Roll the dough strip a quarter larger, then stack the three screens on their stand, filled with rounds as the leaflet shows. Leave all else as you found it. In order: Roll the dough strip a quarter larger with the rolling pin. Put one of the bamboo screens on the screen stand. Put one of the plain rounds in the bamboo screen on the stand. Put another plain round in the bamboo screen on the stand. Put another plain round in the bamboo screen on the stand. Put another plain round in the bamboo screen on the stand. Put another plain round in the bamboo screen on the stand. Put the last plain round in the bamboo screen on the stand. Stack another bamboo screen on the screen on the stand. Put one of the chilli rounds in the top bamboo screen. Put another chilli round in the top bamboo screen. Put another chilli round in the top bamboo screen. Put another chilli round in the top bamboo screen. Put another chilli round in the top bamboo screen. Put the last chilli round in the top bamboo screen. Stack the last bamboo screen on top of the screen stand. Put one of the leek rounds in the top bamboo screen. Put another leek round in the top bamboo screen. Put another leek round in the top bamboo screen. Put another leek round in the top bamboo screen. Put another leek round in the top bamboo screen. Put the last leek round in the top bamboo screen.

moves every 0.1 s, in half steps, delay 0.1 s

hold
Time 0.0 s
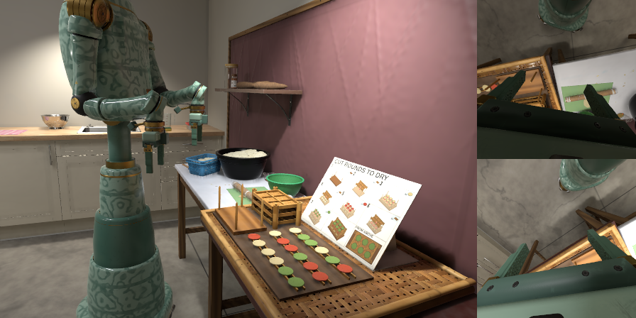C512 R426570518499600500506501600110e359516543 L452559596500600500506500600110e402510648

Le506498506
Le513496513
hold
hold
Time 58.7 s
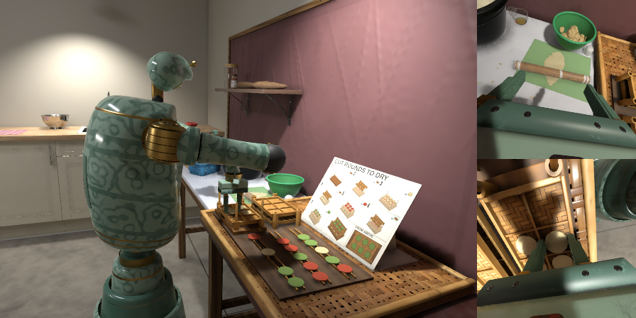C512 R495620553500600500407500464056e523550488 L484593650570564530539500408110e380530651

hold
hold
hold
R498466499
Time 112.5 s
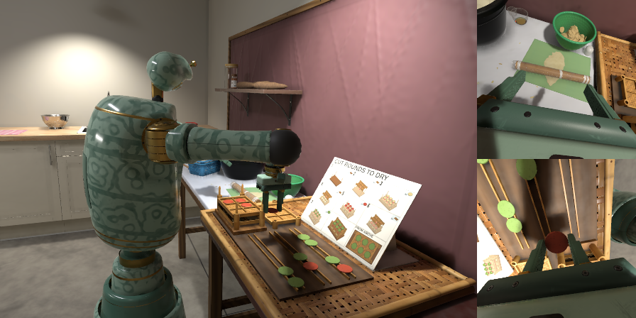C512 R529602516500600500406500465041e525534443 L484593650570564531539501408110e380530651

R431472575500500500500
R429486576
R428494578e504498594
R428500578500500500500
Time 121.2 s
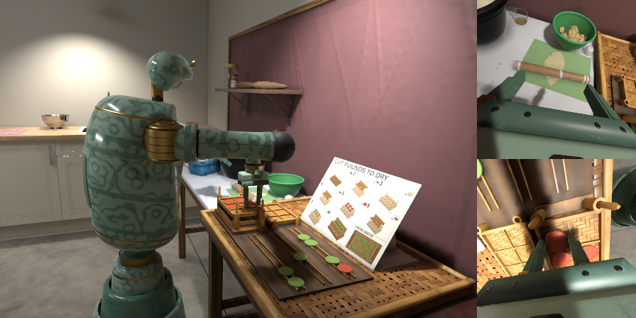C512 R514610545500600499406499465042e527539476 L484593650570564530539501408110e380530651

hold
R501500498
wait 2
R498500499
R498500499500500500524
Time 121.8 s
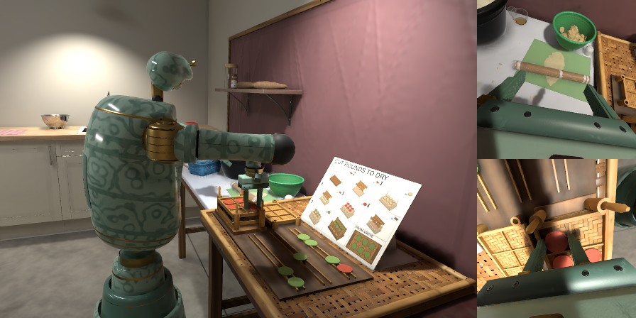C512 R514612545500600500406500465042e527541475 L484593650570564530539500408110e380530651

hold
hold
hold
hold
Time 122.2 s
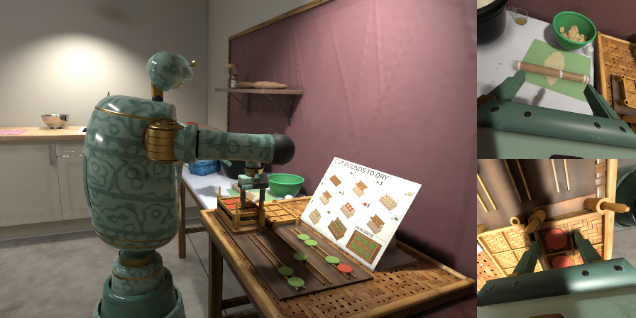C512 R514612545500600500406500465066e527541475 L484593650570564530539500408110e380530651

hold
R500468500
R502436497
R517422480
R535430458
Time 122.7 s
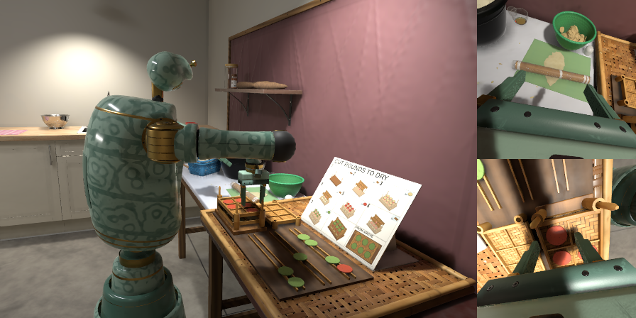C512 R514606545500600500406500465066e527537475 L484593650570564530539500408110e380530651

R554456437
R567484424
R574502416
R572508415
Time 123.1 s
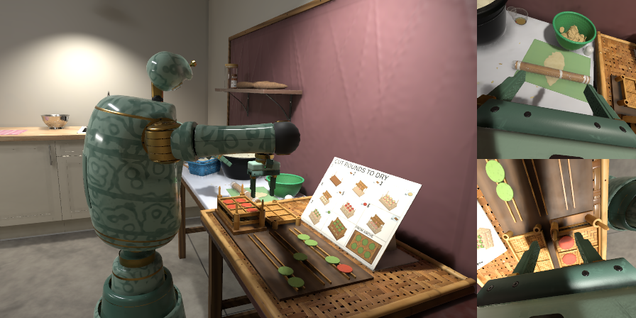C512 R525596533500600500407500464066e528531461 L484593650570564530539500408110e380530651

R572514415
R572518415
R571524417
R573528418500500500500
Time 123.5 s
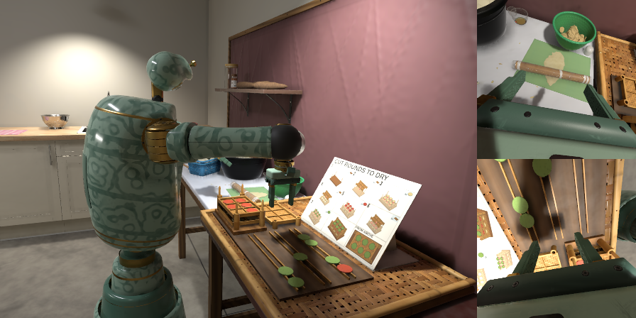C512 R540599515500600500407500464066e525531445 L484593650570564530539500408110e380530651

R572528419
R571528417
R572526419
R573526418
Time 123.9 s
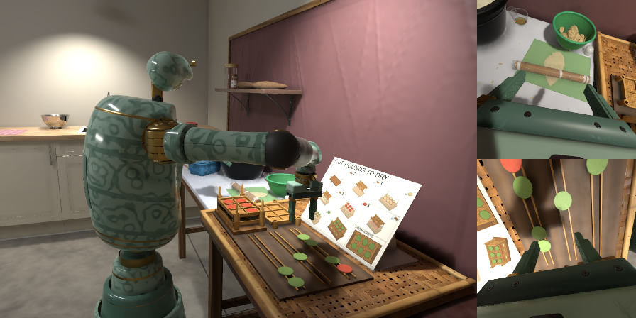C512 R555605497499600500407499464066e522534435 L484593650570564530539500408110e380530651

R572528419
R573528418
R573530418e500510500
R568534422
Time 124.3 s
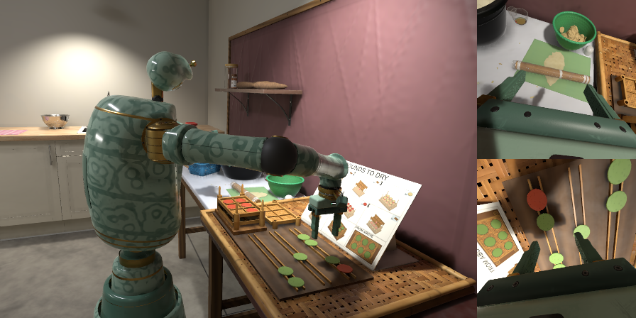C512 R570611480499600500407499464066e520537431 L484593650570564530539500408110e380530651

R549546446
R527556470
R511540490
R504516498
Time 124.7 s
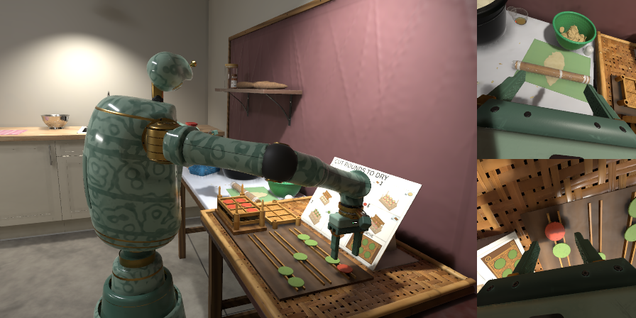C512 R581622467499600499407499464066e521543434 L484593650570564530539500408110e380530651

hold
hold
R500516500
R500532500
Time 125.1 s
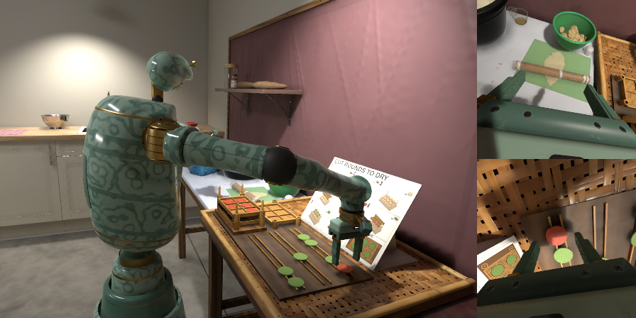C512 R581622467500600499407500464066e521543434 L484593650570564530539500408110e380530651

R498534499
R498524499
R498512499
hold
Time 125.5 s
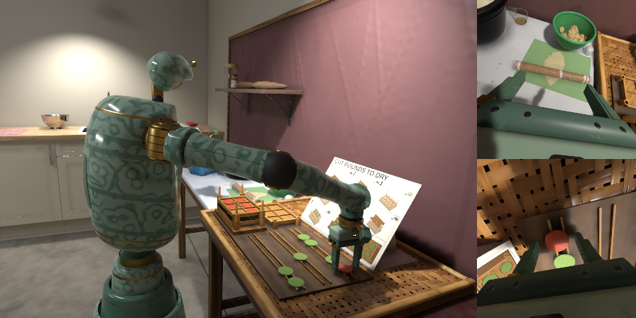C512 R581629467500600499407500464066e522547436 L484593650570564530539500408110e380530651

hold
R500498500500500500478
hold
hold
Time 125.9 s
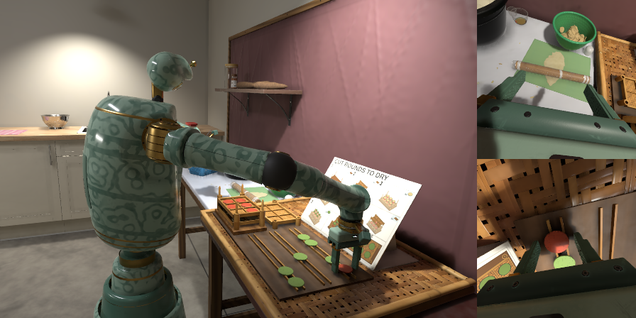C512 R581629467500600499407500465048e522547436 L484593650570564530539500408110e380530651

R499500502500500500497
hold
hold
R498498499
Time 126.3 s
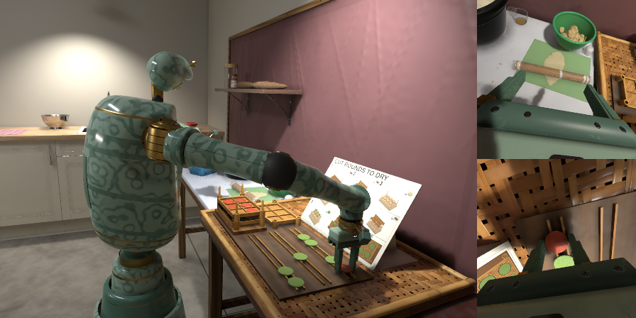C512 R581629467500600499407500464042e522547436 L484593650570564530539500408110e380530651

hold
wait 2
R499472502
R491446507
R468436525
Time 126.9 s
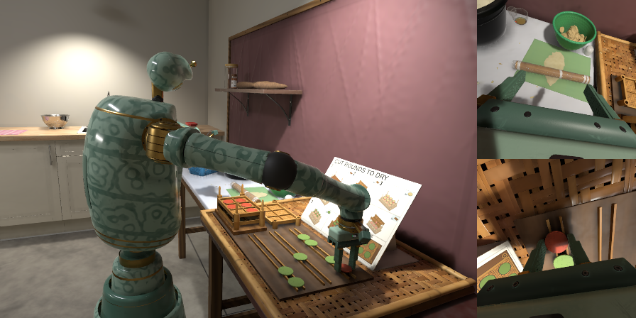C512 R581627467500600499407500464041e522546436 L484593650570564530539500408110e380530651

R441442548
R423452566
R417462572
R414466574
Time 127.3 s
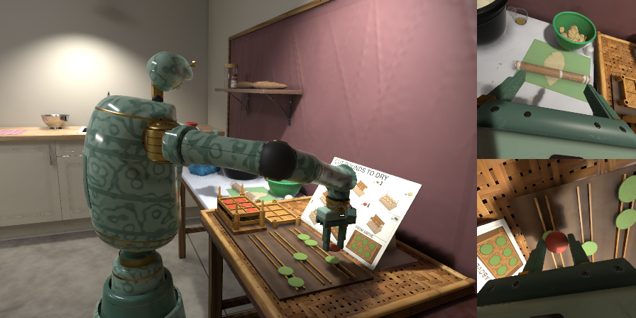C512 R569614478501600499407500464042e519538429 L484593650570564530539500408110e380530651

R414466574
R414468574
R412466576e510480522
R412466576
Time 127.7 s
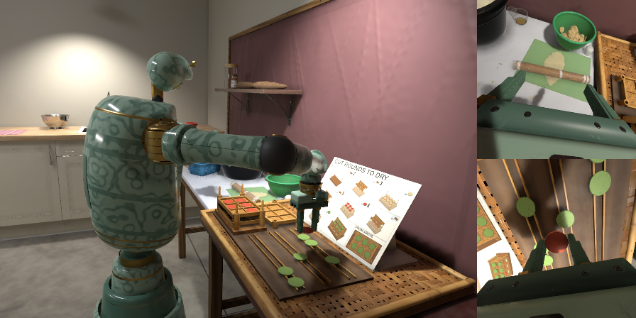C512 R552607494501600499406501465042e520535431 L484593650570564530539500408110e380530651

R412466576
R414468577
R415470575
R412472576
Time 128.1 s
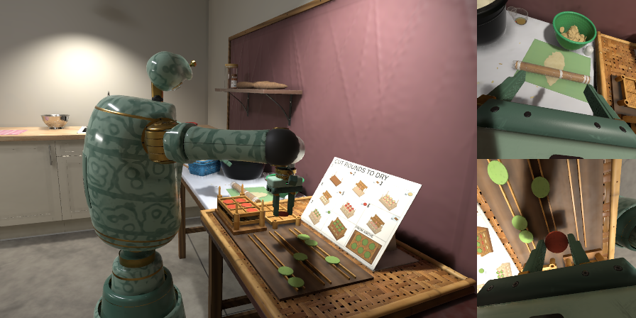C512 R536601507501600500406500465042e523532438 L484593650570564531539500408110e380530651

R414476574500500500500
R414484574
R412492576e513498587
R412502576
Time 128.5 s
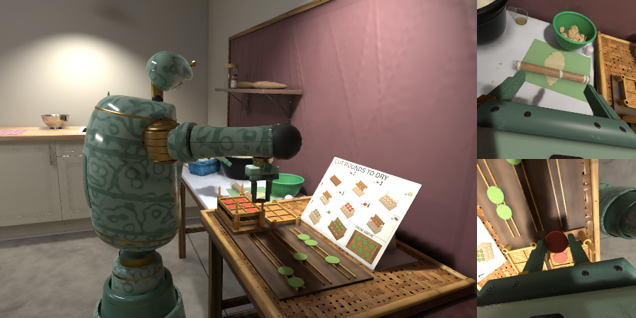C512 R516596525501600499406500465042e527531457 L484593650570564531539501408110e380530651

R416512573
R440546553
R466576529
R488574509
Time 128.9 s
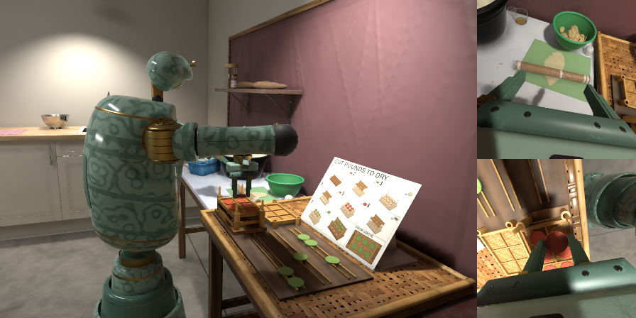C512 R502600538500600499406500465042e528534471 L484593650570564530539500408110e380530651

R496552502
R500526500
hold
hold
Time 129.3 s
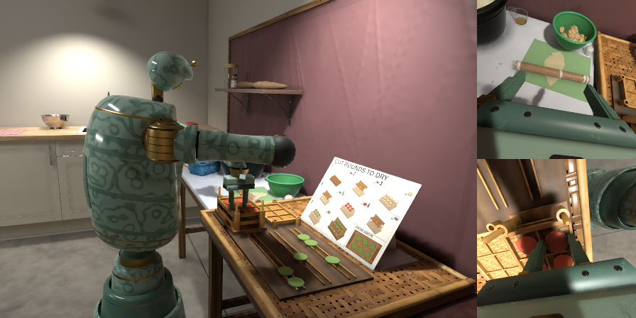C512 R500612539500600500406500465042e527542474 L484593650570564530539500408110e380530651

hold
R498500499500500500524
hold
hold
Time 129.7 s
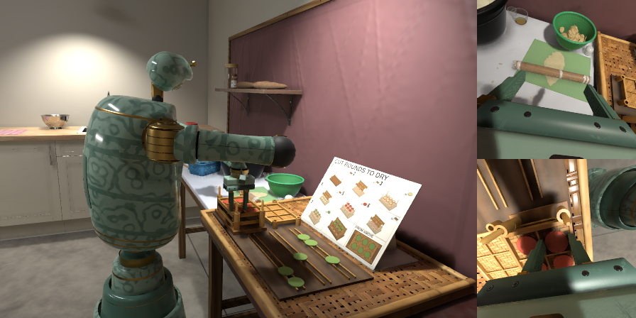C512 R500612539500600500406500465066e527542474 L484593650570564530539500408110e380530651

hold
hold
hold
R501470505
R503442514500498500500
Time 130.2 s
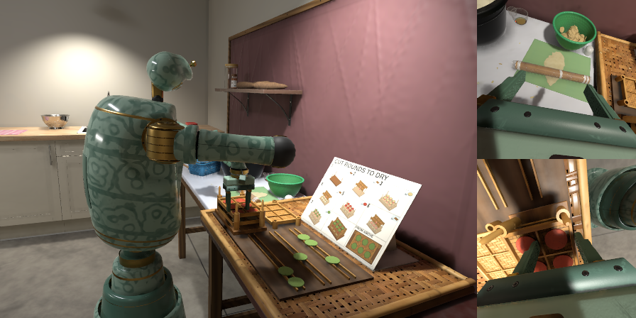C512 R500612539500600500406500465066e527541474 L484593650570564530539500408110e380530651

R507424523500484500500
R511424528500468500500
R518444532500450500500
R522472530499438502500
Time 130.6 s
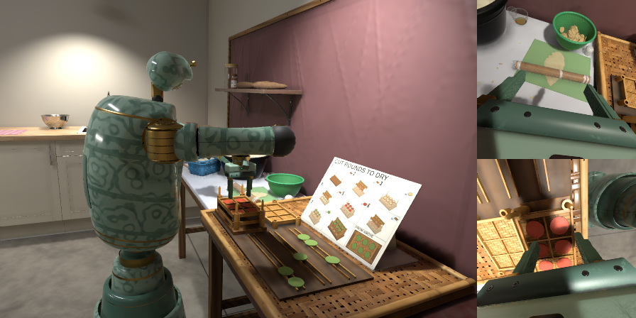C512 R502598544500600500411500454066e527533476 L484593650570564530539500408110e380530651

R525488529499432502500
R525490529500430500500
R525488529502430501500
R525488529502430501500
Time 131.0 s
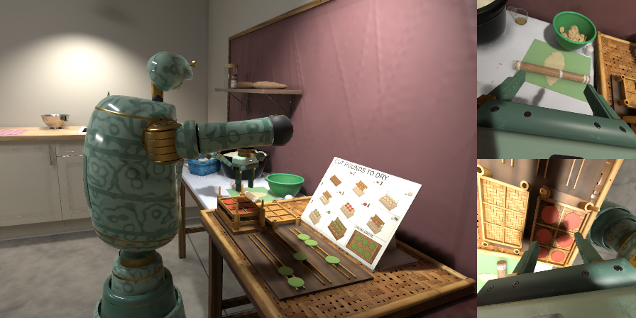C512 R507594551500600499447499415066e525526482 L484593650570564530539500408110e380530651

R525490529502430501500
R522490530502430501500
R525490529500430500500
R523490528500432500500
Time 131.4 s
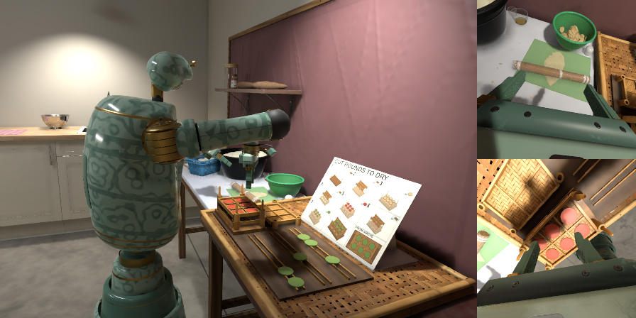C512 R512592557500600499496499400066e523523487 L484593650570564530539500408110e380530651

R521490524502442501500
R516492519502454501500
R510494511500472500500
R502498504
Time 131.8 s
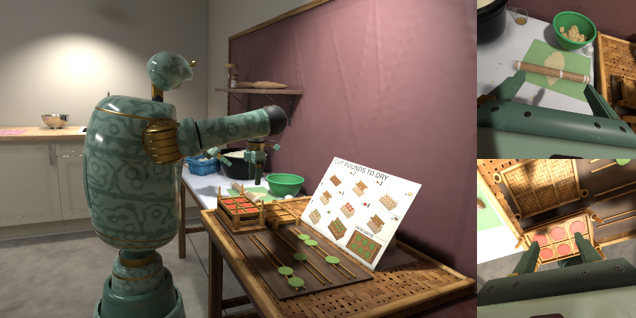C512 R516590561499600499531500405066e522522490 L484593650570564530539500408110e380530651

hold
hold
hold
hold
hold
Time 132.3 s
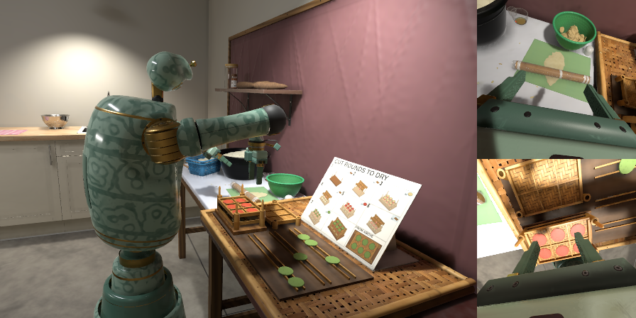C512 R517590562500600499535499406066e522522491 L484593650570564530539500408110e380530651

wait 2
R525512508500500500516
R554526519
R572546527
R574562528503500499500
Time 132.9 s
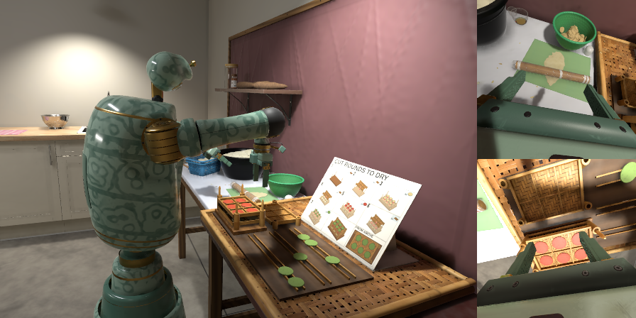C512 R524594564500600499535499406082e522524493 L484593650570564530539500408110e380530651

R558584521
R537598513
R519592507
R511572504
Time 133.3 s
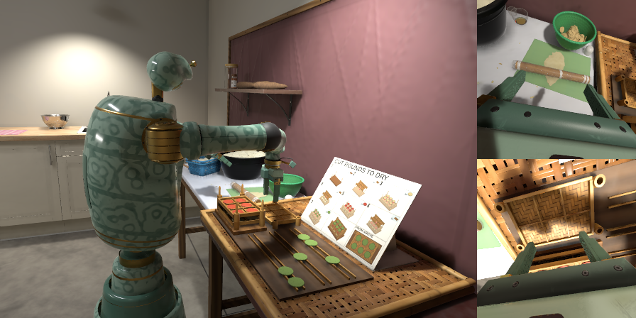C512 R535612568499600499535500406082e520536499 L484593650570564530539500408110e380530651

R503538502
R500512500
hold
R500500500
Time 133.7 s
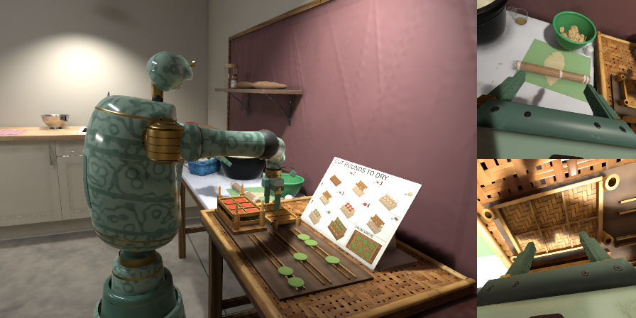C512 R536619568500600500535500406082e519542501 L484593650570564530539500408110e380530651

hold
R500502500
R498518499
R498536499
R498540499
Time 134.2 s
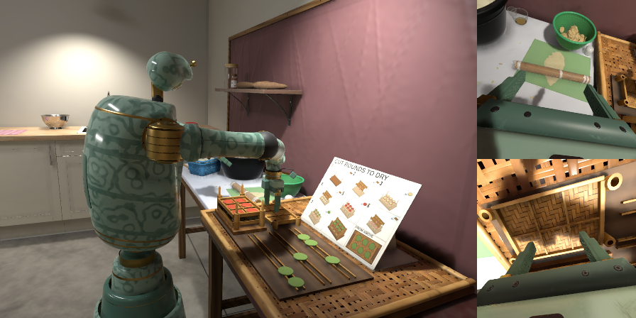C512 R535623568500600500535500406082e518545502 L484593650570564530539500408110e380530651

R500530500
R500518500
R500510500
hold
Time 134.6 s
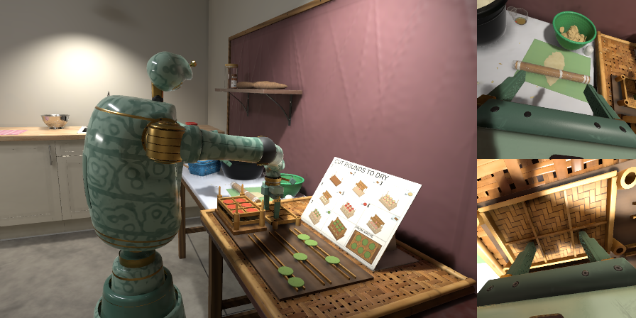C512 R535627568500600500535500406081e517548503 L484593650570564530539500408110e380530651

hold
hold
R501502498498500499472
hold
hold
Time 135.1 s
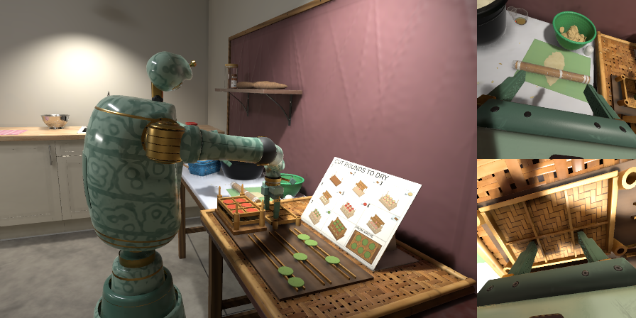C512 R536627568500600500535500406063e517548502 L484593650570564530539500408110e380530651

hold
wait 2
R499486497
R499464497
R500432500
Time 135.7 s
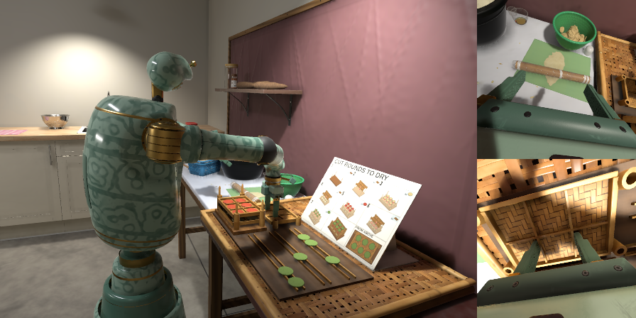C512 R536626568500600500535500406063e518547502 L484593650570564530539500408110e380530651

R498412499
R498400499
R497398498
R484402495
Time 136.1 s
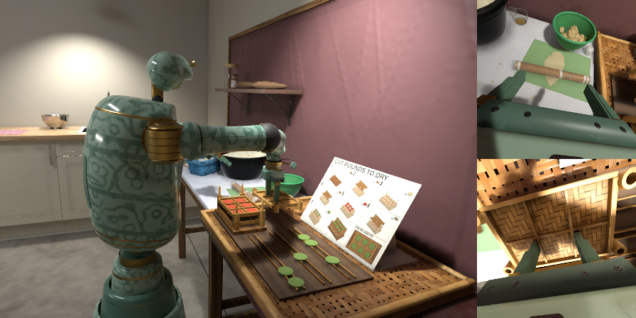C512 R535605568501600500535500406063e520533499 L484593650570564530539500408110e380530651

R465412488
R437444476
R415472467
R403492463
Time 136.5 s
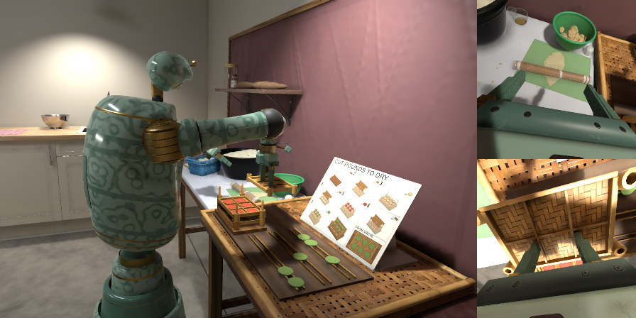C512 R524593564501600500535500406063e522524493 L484593650570564530539500408110e380530651

R402498462
R403500463
R407500465499498502500
R426506472
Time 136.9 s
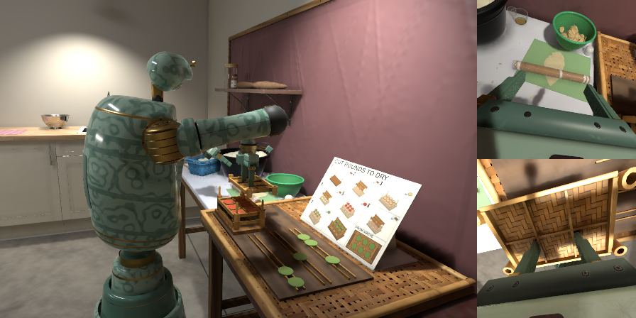C512 R506592558501600500535500406063e523522489 L484593650570564530539500408110e380530651

R450512482
R475510492
R490504497
hold
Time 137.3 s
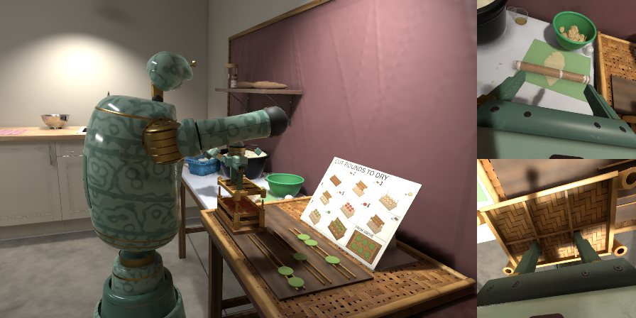C512 R497594555500600500536500407063e523523489 L484593650570564530539500408110e380530651

hold
R500504500
R501508498
R499512497
R498514499
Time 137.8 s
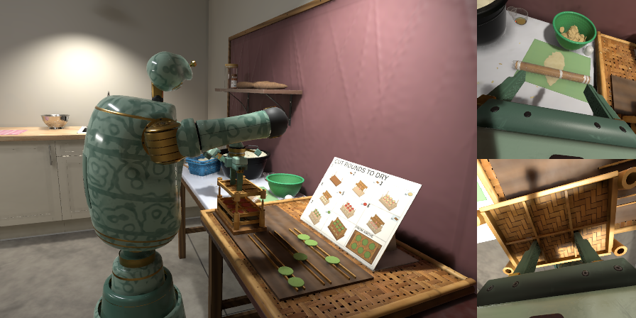C512 R498595555500600500536500407063e523524489 L484593650570564530539500408110e380530651

R498518499
R500520500
R500514500
hold
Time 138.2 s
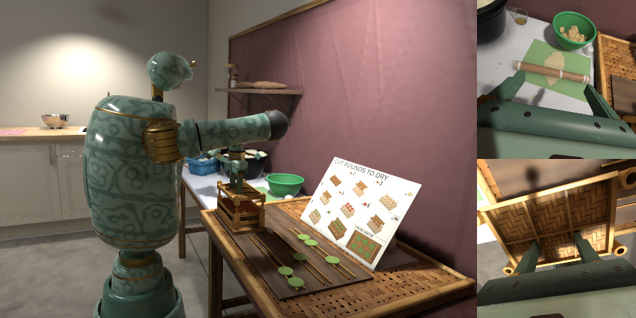C512 R497599554500600500536500407063e523526489 L484593650570564530539500408110e380530651

R498498499
hold
R498500499
R500514500
R500526500
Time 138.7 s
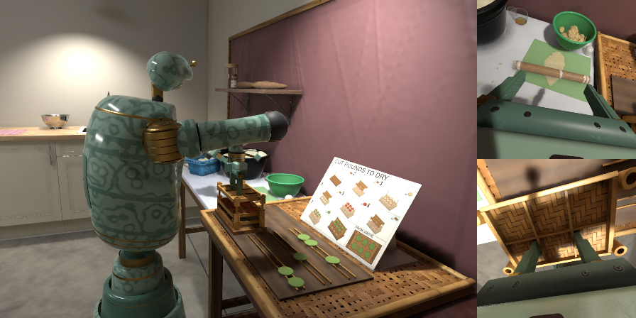C512 R497600554500600500536500407063e523527490 L484593650570564530539500408110e380530651

R498528499
R498520499
R498516499
R500512500
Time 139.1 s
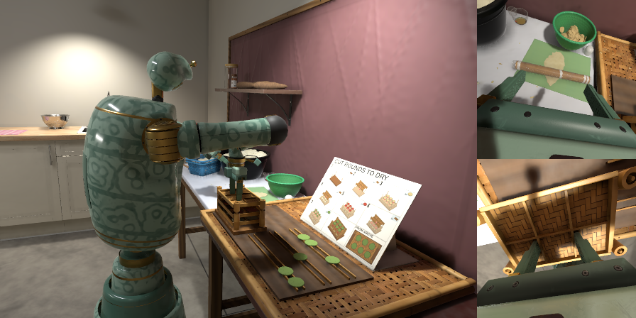C512 R497605554500600500536500407063e523530490 L484593650570564530539500408110e380530651

hold
hold
R501502498498500499510
R499502497498500499509
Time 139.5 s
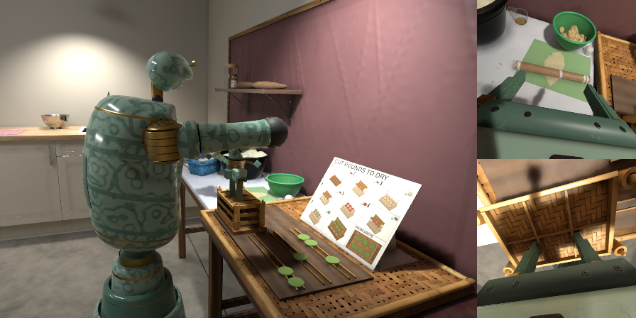C512 R497607555500600501536501407063e524531490 L484593650570564530539500408110e380530651

hold
hold
hold
hold
R501472494497502501500
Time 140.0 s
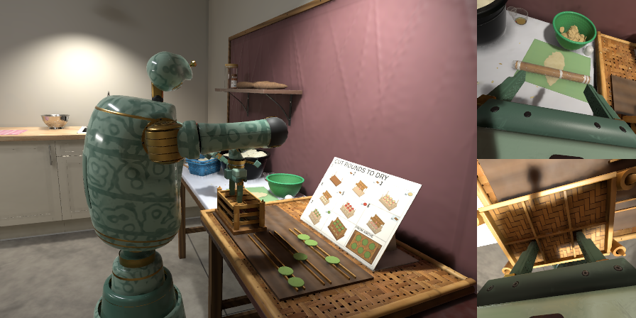C512 R497607555500600501536501407072e524531490 L484593650570564530539500408110e380530651

R505446484497508501500
R518444455498528499500
R531462425498550499500
R539482404500562500500
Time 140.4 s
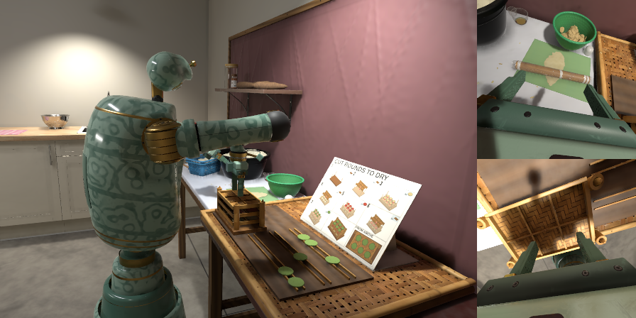C512 R501597546500600500518500402072e526525480 L484593650570564530539500408110e380530651

R540494398500564500500
R541500396498566499500
R540500398498566499500
R541504396498560499500
